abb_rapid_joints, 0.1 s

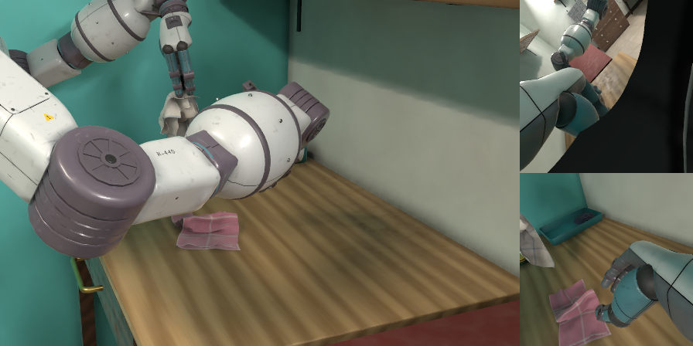R joints 54 33 -54 88 85 -60 10, 653 5 139, -45 43 -78, 78 62 -11, 34, tips 21 31 153, 30 85 155, 6 85 154. L joints 36 41 -8 111 86 -98 -62, 568 266 280, 17 -7 -98, 10 99 -5, 0, tips 20 -46 154, 31 -62 155, 6 -59 154. Torso joints 553. Base. Camera 288 -1158 543, 30 91 -30, 95 -31 1
T_ROB_R: MoveAbsJ [54.4,32.9,-53.8,88.2,85.3,-59.8,9.9], vmax, fine, tool0;
T_ROB_R: g_MoveTo 34.0;
T_ROB_R: Set_thumb [21.5,30.8,153.4];
T_ROB_R: Set_index [30.0,84.7,154.6];
T_ROB_R: Set_middle [5.6,85.5,154.5];
T_ROB_L: MoveAbsJ [35.7,41.0,-8.4,110.6,86.5,-98.3,-62.1], vmax, fine, tool0;
T_ROB_L: g_MoveTo 0.0;
T_ROB_L: Set_thumb [19.9,-45.8,154.3];
T_ROB_L: Set_index [30.5,-61.7,154.7];
T_ROB_L: Set_middle [6.3,-59.5,153.7];
Set_torso [552.9];
Set_base [0.0,0.0,0.0];

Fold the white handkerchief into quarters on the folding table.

T_ROB_R: MoveAbsJ [53.8,27.1,-52.2,81.0,93.4,-61.4,3.7], vmax, fine, tool0;
T_ROB_R: Set_thumb [21.7,31.0,153.2];
T_ROB_R: Set_index [30.0,85.1,154.7];
T_ROB_R: Set_middle [5.6,85.5,154.0];
T_ROB_L: MoveAbsJ [36.0,43.9,-10.5,112.7,91.7,-98.8,-67.7], vmax, fine, tool0;
T_ROB_L: g_MoveTo 0.5;
T_ROB_L: Set_thumb [26.1,-87.3,135.4];
T_ROB_L: Set_index [27.8,-35.6,142.3];
T_ROB_L: Set_middle [7.0,-48.3,147.2];
Set_base [0.0,0.1,0.0];
